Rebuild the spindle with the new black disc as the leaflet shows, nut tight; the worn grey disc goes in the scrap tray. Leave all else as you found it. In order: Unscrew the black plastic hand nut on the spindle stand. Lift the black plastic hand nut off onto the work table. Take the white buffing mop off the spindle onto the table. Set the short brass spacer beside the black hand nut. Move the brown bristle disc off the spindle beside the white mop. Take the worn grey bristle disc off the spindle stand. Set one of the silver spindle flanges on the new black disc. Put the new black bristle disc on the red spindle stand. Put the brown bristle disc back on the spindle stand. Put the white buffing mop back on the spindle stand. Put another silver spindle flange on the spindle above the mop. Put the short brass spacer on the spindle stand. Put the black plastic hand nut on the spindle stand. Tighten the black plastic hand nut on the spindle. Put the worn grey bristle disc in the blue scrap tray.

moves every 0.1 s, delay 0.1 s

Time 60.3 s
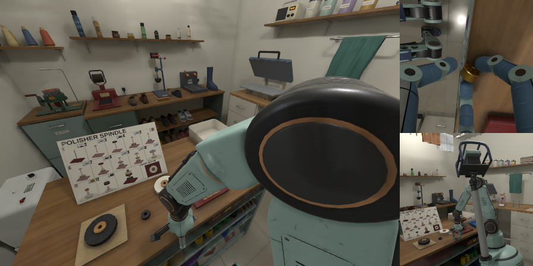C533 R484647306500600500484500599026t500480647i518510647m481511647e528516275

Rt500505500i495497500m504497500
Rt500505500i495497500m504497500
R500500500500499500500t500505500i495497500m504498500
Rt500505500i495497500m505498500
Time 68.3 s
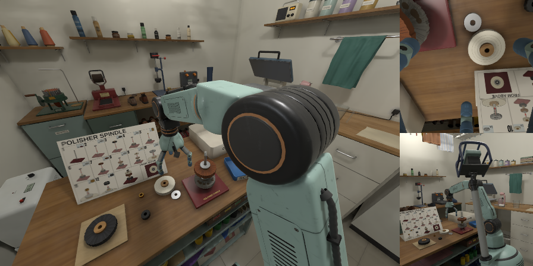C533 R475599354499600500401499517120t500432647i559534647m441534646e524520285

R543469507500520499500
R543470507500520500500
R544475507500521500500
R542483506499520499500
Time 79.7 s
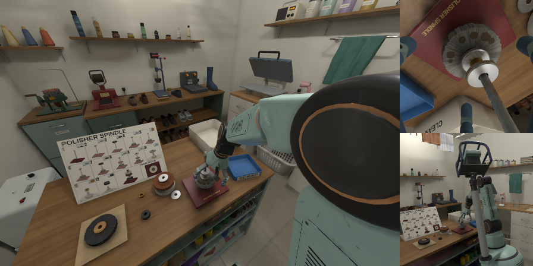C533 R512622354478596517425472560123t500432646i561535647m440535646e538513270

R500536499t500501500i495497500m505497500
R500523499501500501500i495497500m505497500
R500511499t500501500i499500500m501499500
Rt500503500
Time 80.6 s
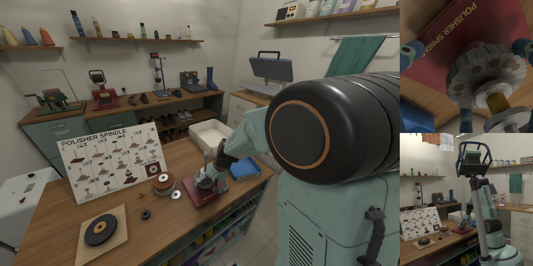C533 R512636354477596518425471560114t500439646i558533646m442533646e536516280

R499500501501500501500t500501500
R498500501501500502500t500499501i495497501m505498501
R498500501501500502500t500504501i488494501m512494501
R499500501501500501500t500510501i481490501m519490501
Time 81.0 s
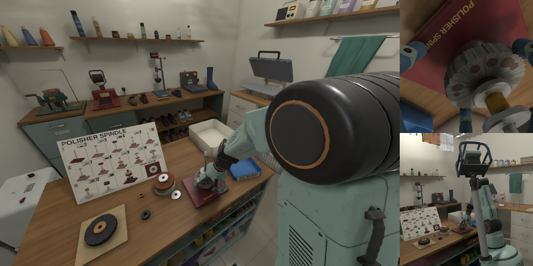C533 R512636355475595520426468559112t500440646i558533646m442532646e536516280

R499500501501500501500t500513500i478489500m523489500
R499500501501500502500
R499501500501500502500
R500501500
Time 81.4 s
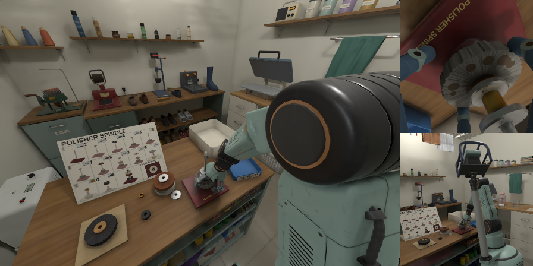C533 R511636355473594521427465559099t500452647i556527647m444526647e536516280

hold
hold
hold
R500494500
R500486500
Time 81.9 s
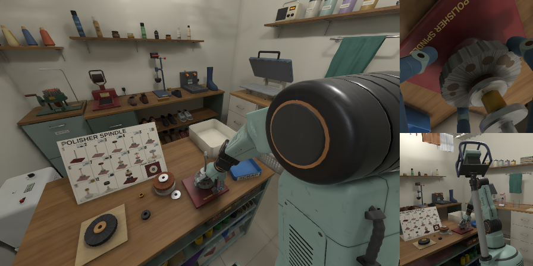C533 R511636355472593522427464558098t500453647i556526647m444526647e536516280

R500476499
R501467499
R501462500500500499500
R500463500498500497500
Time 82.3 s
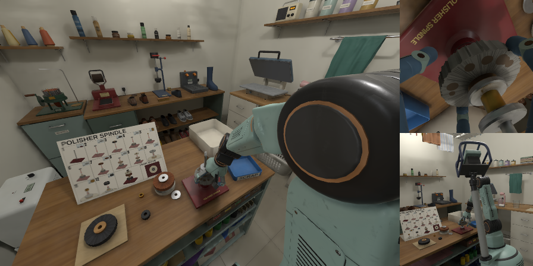C533 R511626355472594522427465559097t500453647i556526647m444525647e538514273

R499465500494500493500
R499468501490500489500
R498470501489500487500
R499471501490500487500
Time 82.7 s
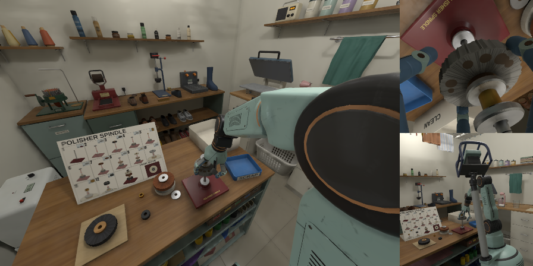C533 R511611355482597514424477561097t500453647i556525647m444525647e538513270

R499471501491500489500
R499475501493500491500
R500484501496500495500
hold
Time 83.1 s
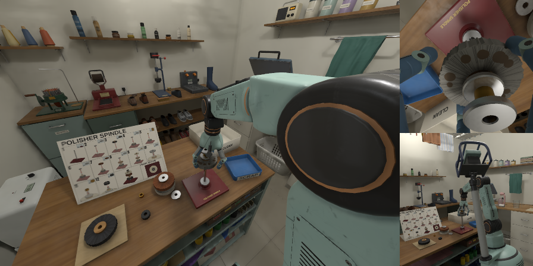C533 R511599355499600501422498563097t500453647i556525647m444525647e537514274

hold
hold
R500498500
R499497501t500511498i465487496m536487496
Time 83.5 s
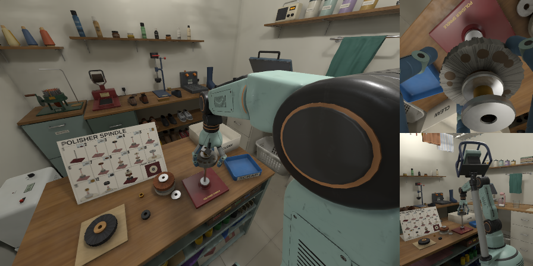C533 R511598355500600500422500563097t500453647i556525647m444525647e536514275

R499496501t500526493i448477486m553477486
R499496501t500525493i445476484m555477484
R500496500m555479483
R499496500t500517495
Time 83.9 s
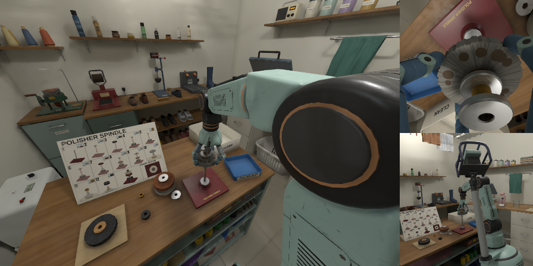C533 R510597356500600500422500563088t500463645i556522647m445521647e536514275

hold
Ri445480484
hold
hold
R500493500
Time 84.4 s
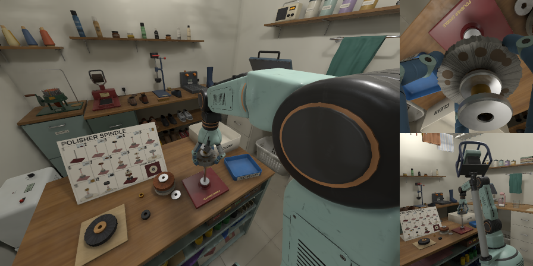C533 R510596356500600500422500563088t500463645i556521647m445521647e536514275

R500485500m555481483
R500476500i444481484
R500470500
R497471497500499500500
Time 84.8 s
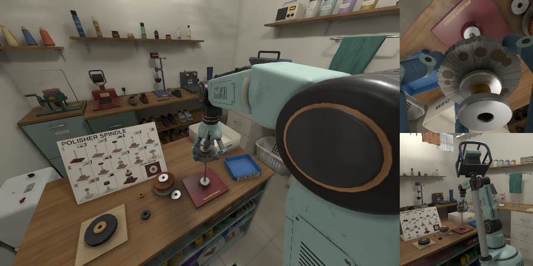C533 R510589356500600500422500563088t500463645i556521647m445521647e536514274

R491477491500498500500
R480487479500495500500
R471496469500493500500
R467501464500492500500
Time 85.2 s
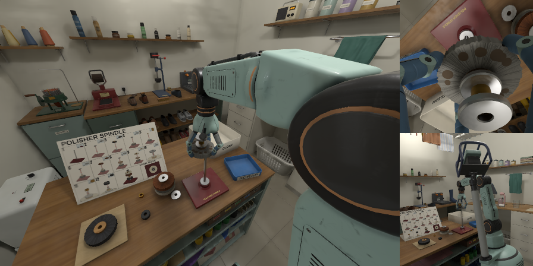C533 R504581349500600500419500559088t500463645i556521647m445521647e537513270

R466503464500492501500
R467511465499492501500
R469521467499491501500
R475532474499490501500
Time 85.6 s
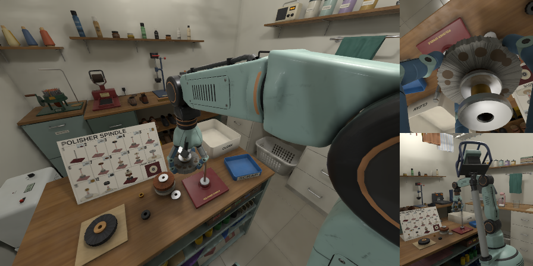C533 R490584334501600500413500549088t500463645i556521647m445521647e540512264

R481541480499491501500i444482484m556482483
R485546484499492501500
R487546486500492501500
R488547487500492501500
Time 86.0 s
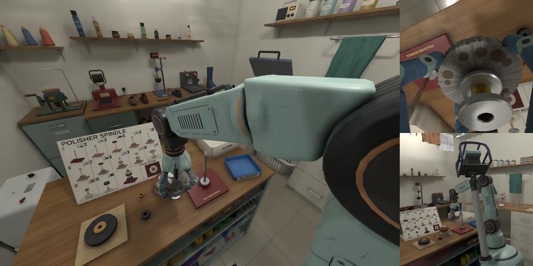C533 R481602325500600500407501536088t500463645i556521647m445521647e540512266

R488547487500492500500
R488548487500492500500
R488546487500492501500
R490543487500492501500
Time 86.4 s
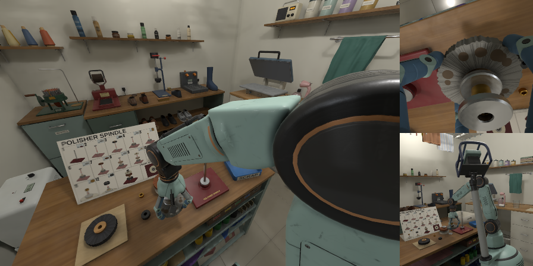C533 R476623320501600500403501525088t500463645i555522647m445521647e533514272

R491539488500493501500
R492528492500495501500
R495518495500497501500
R498508497
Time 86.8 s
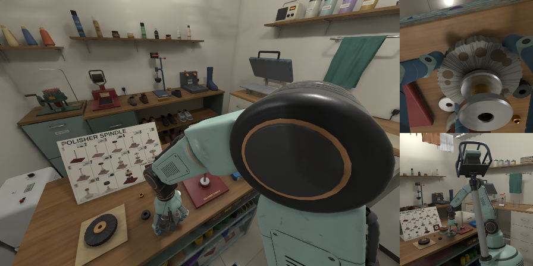C533 R472639315501600500401501516088t500463645i555522647m445521647e525517277

Rm556483483
hold
Ri443482483
R500501500
R501506501t500517495
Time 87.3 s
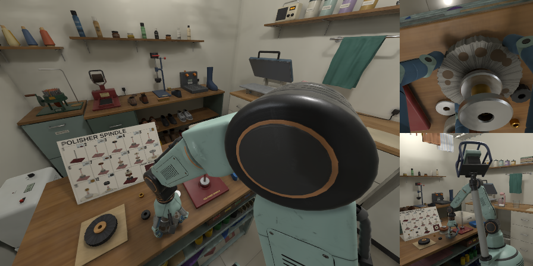C533 R472640315500600500401500515088t500463645i555522647m445521647e524518278

R501512501
R500512500
R500509500
R500505500
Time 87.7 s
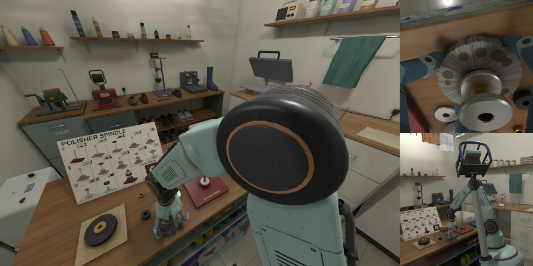C533 R472644315500600500401500515088t500463645i555522647m445521647e522519280

hold
Rt500516495i443483483
R500501500499500500500
Rm557483482
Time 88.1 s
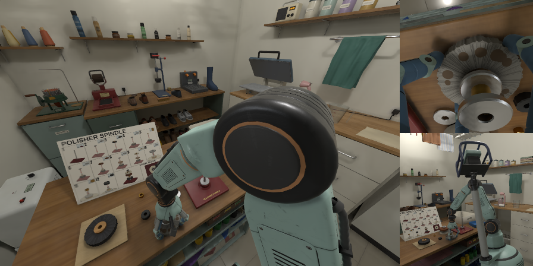C533 R472645315500600500401500515088t500463645i555522647m445521647e521519280

R500501500500500500500
hold
Rt500512497i455481489m545482489
R501501500t500504499i484495500m516495500
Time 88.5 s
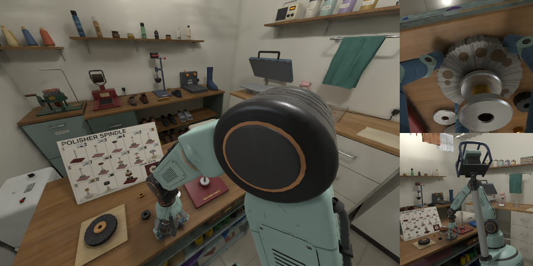C533 R472645315499600499401499515088t500462645i556521647m445520647e521519280

Rt500499500i501501500m499501500
R503501499t500497500i502502500m497502500
R504501499t500495500i504503500m496503500
R504501499t500472501i513512500m487512500
R504500500t500471501i515516499m485518499
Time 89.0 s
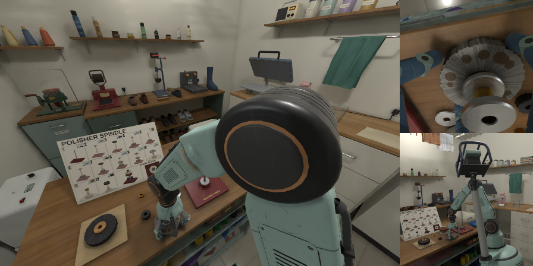C533 R473645315499600499401499515098t500458645i560524647m441523647e522519280

R503500500i508513499m491514499
Rt500488500i499505500m501505500
Ri493499500m507499500
Ri493498500m507497500
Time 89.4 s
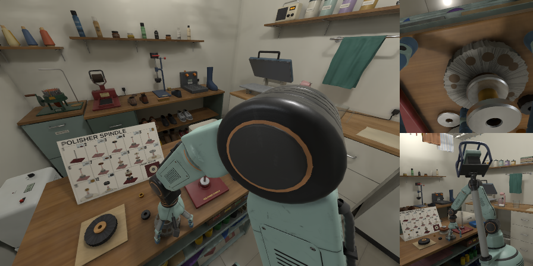C533 R474646315499600499401499515137t500429647i569538647m431538647e522519280

R499498500t500508500m504499500
R496489501t500511500i490495500m510495500
R493479501i490494500m510495500
R489467502500500499500t500505500i490494500m509495500
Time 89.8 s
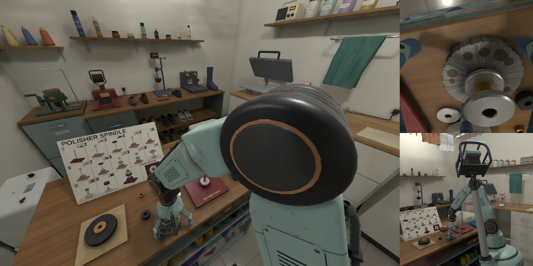C533 R473642315499600499401500515118t500436647i559534647m441534647e523518279

R487461502501500499500t500503500i490494500m509495500
R489467502t500504500i490494500m509495500
R492479501t500505500i490494500m509495500
R496490501t500507500i490494500m509495500
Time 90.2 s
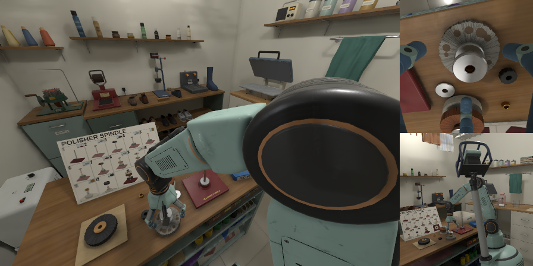C533 R468628316500600500401500515097t500441647i547527647m452528647e527516275

Rt500508500i490494500m510494500
R500500500t500508500i490494500m510494500
Rt500508500i495498500m509495500
Rt500511500i496498500m505497500
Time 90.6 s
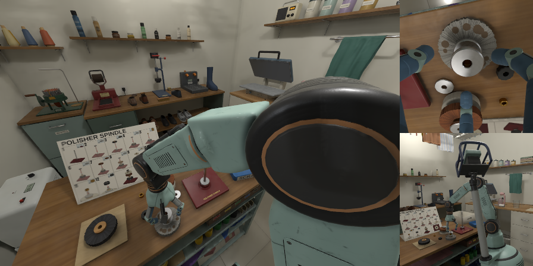C533 R468626316500600500401500515073t500450647i535520647m463521647e528516275

Rt500508500i499500500m501499500
Rt500509498i486492496m514492496
Rt500505500i499499500m502499500
Rt500511497i488493496m513493496
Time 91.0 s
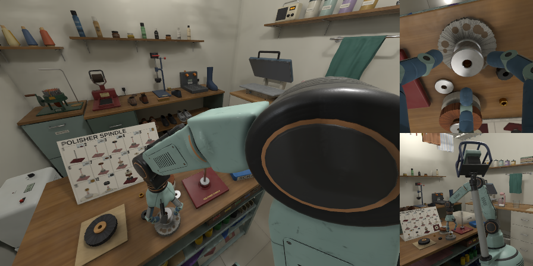C533 R468626316500600500401500515054t500461646i528516645m471516646e528516275

Rt500500501i506503501m495503501
Ri505503501
hold
hold
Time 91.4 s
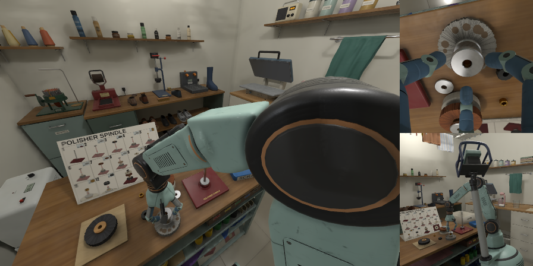C533 R468626316500600500401500515056t500463647i531518646m470517646e528516275

hold
hold
R500509500
R499519499
R499526500
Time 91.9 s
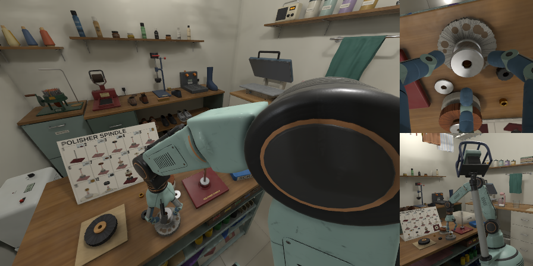C533 R468628316500600500401500515059t500462647i532519646m468519646e527516275

R500527500
R500521500
R501514500t500506499i496498500m504498500
R501507500
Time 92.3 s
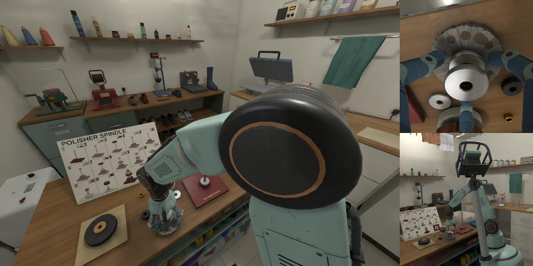C533 R467638316500600500401500515059t500462647i532519646m468519646e522519279

R500502500t500505500i496498500m504498500
Rt500504500i496498500m504498500
Rt500504500i496498500m504498500
Rt500505500i496498500m504498500
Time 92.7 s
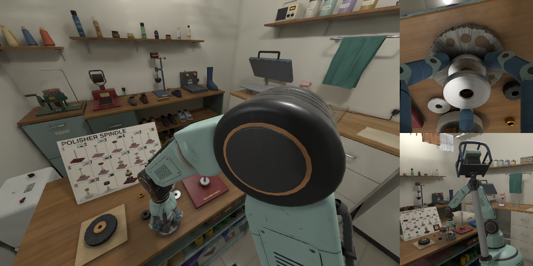C533 R468640316500600500401500515048t500469646i528516646m472516646e521519280

Rt500499500i499499500m499500500
Rt500505498i493496497m507495497
Rt500512496i485491494m515491494
Rt500517494i480488491m521488491
hold
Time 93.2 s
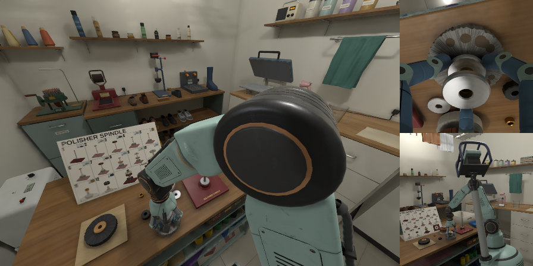C533 R468640316500600500401500515043t500471646i525515646m474515646e521519279

R500499500t500516494
R499493500
R497487500500499500500
R487481499500498500500
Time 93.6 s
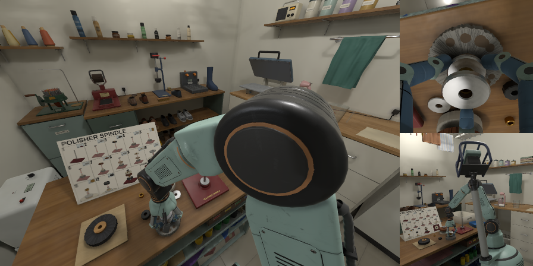C533 R468639316500600500401500515042t500471646i525514646m475515646e522519279

R476478498499497500500
R463482497500495500500
R454489496500494500500
R450492496500494500500
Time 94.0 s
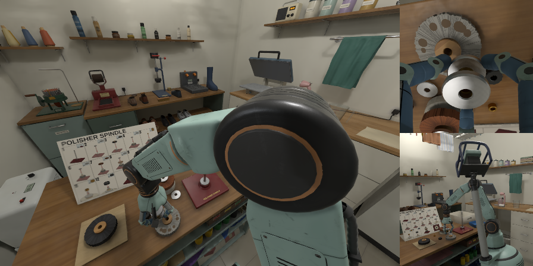C533 R458631315500600500401500510042t500471646i525514646m475515646e519519278

R449492496500493500500
R450492496500493501500
R450493496500494501500i481490492m518488492
R450492496500494501500
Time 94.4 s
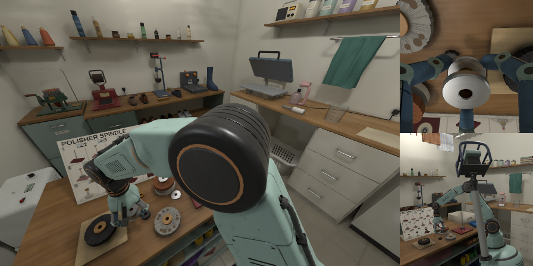C533 R436627313501600500400501500042t500471646i525514646m475515646e507526281

R450493496500493501500
R454498496500494501500
R460503496500495501500
R471505497500496501500
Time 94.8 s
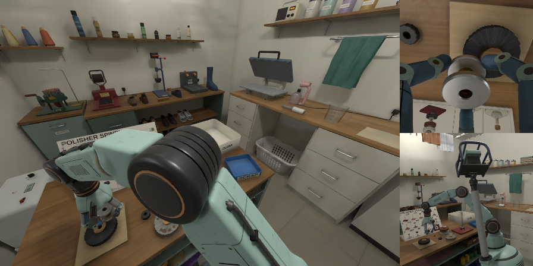C533 R415625311501600500400501491042t500471646i525515646m475515646e492536282

R482506499500497501500
R492504500
R498501500
hold
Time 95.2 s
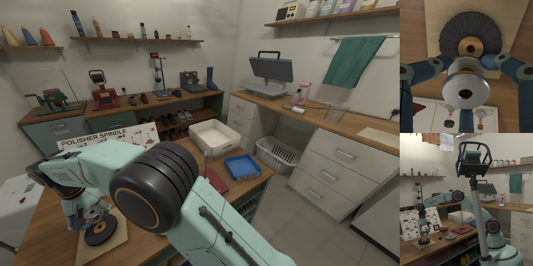C533 R406627310500600500401500487042t500471646i524515646m475515646e485542283

hold
R500509496
R501517492
R501520492
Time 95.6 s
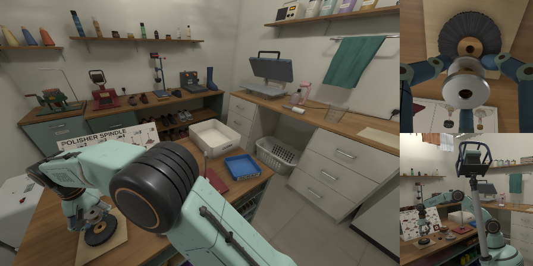C533 R406629309500600500401500487042t500471646i524515646m475515646e485542282

R501519495
R501515498
R500511499
hold
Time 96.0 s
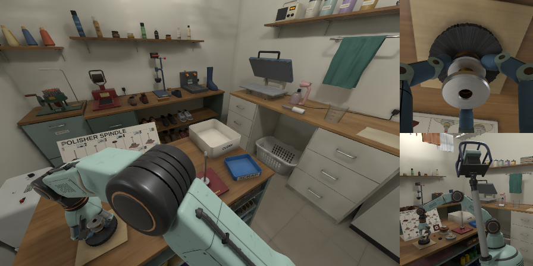C533 R406637307500600500401500487042t500471646i524515646m475515646e484544282

R501502500
hold
hold
Rt500512496i487492495m514490494
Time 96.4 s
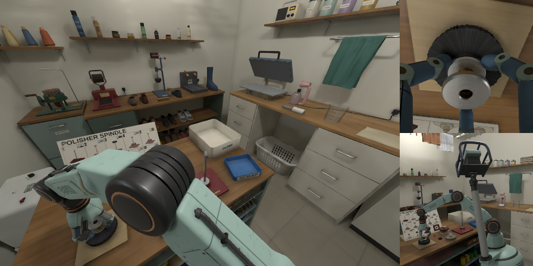C533 R406638307500600500401500487042t500471646i524515646m475515646e484544282

Rt500504499i495497499m505497499
Rt500499500i501500500m499501500
Rt500497500i502501500m497502500
Rt500495500i504502500m496502500
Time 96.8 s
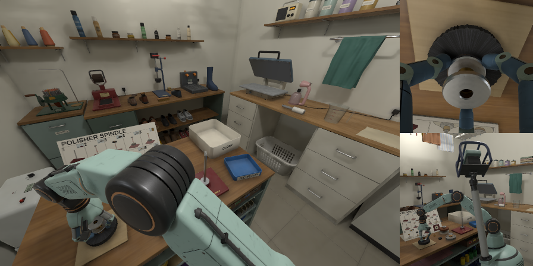C533 R406638307500600500401500487045t500470646i526515646m473516646e484544282

Rt500493500i506503500m494503500
Rm496502500
hold
Rt500495500i505503500m495503500
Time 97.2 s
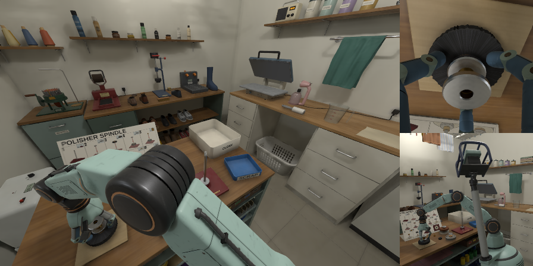C533 R406638307500600500401500487058t500463647i531518646m468518646e484544282

Rt500484500i515509500m485508500
Rt500473500i524514500m476514500
Rt500472500i525514500m475514500
hold
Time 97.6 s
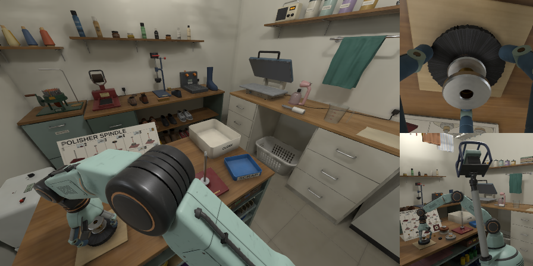C533 R406638307500600500401500487098t500442647i549528647m451528647e484544282

hold
hold
R506501501
R512502502
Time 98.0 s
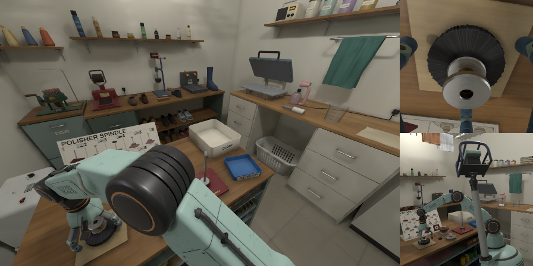C533 R406639307500600500401500487125t500429647i561535647m439535647e484544282

R516503502
R516505502t500507500i496498500m504498500
R510509501
R503511500i496498500m504498500
